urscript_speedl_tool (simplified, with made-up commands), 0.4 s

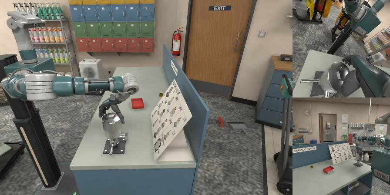R -176 465 670, -1 100 -2, -90 0 43, 96, tips 15 -18 120, 21 111 121, 4 111 122, -12 111 119, -27 103 103. Base. Camera 648, 0 46 89, 100 1 0

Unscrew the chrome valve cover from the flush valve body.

speedl(in_tool([0.000, 0.004, 0.000, 0.00, -0.01, 1.98]), a=5)
rq_move(0)
set_thumb([0.000, 0.000, 0.000])
set_index([0.000, 0.000, 0.000])
set_middle([0.000, 0.000, 0.000])
set_ring([0.000, 0.000, 0.000])
set_little([-0.001, 0.009, -0.004])
set_base([0.000, 0.000, 0.000])
